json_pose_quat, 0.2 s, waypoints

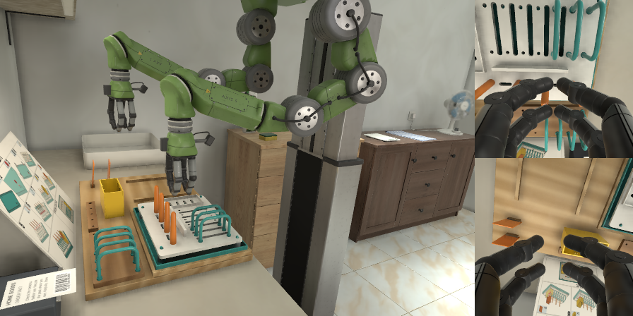R 519 -281 1052, 0 0 -100, -26 97 0, 21, tips 19 -18 147, 18 19 146, -18 18 147, -18 -19 146. L 428 91 960, -1 4 -100, -1 100 4, 3, tips 18 10 146, 18 -9 146, -18 -9 146, -18 8 146. Base. Camera 653 816 1274, -45 -85 -28, -89 45 7
{"right": {"position": [0.519, -0.281, 1.052], "rotation": [0.002, -0.130, 0.992, -0.001], "gripper": 0.021, "thumb": [0.019, -0.018, 0.147], "index": [0.018, 0.019, 0.146], "middle": [-0.018, 0.018, 0.147], "ring": [-0.018, -0.019, 0.146]}, "left": {"position": [0.428, 0.091, 0.960], "rotation": [0.003, 0.006, -1.000, -0.020], "gripper": 0.003, "thumb": [0.018, 0.010, 0.146], "index": [0.018, -0.009, 0.146], "middle": [-0.018, -0.009, 0.146], "ring": [-0.018, 0.008, 0.146]}, "base": [0.000, 0.000, 0.000]}

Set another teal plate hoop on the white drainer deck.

{"right": {"position": [0.520, -0.281, 1.051], "rotation": [0.001, -0.130, 0.992, 0.000], "index": [0.018, 0.018, 0.146], "middle": [-0.018, 0.018, 0.146]}, "left": {"position": [0.484, 0.088, 0.952], "rotation": [0.000, 0.001, -0.999, -0.040], "gripper": 0.015, "thumb": [0.018, 0.015, 0.147], "index": [0.018, -0.016, 0.146], "middle": [-0.018, -0.014, 0.146], "ring": [-0.018, 0.015, 0.146]}}
